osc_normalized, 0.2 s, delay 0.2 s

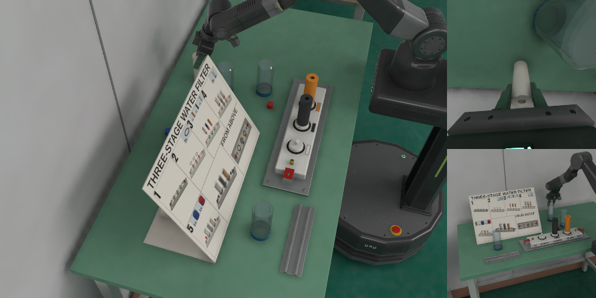R 775 137 87, 36 7 -93, -18 98 0, 37. Base. Camera 304 1333 1248, 19 -58 -79, -96 -29 -1

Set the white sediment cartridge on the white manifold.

[-0.137, 0.224, 0.229, 0.125, 0.012, 0.034, 0.51, 0.000, 0.000, 0.000]
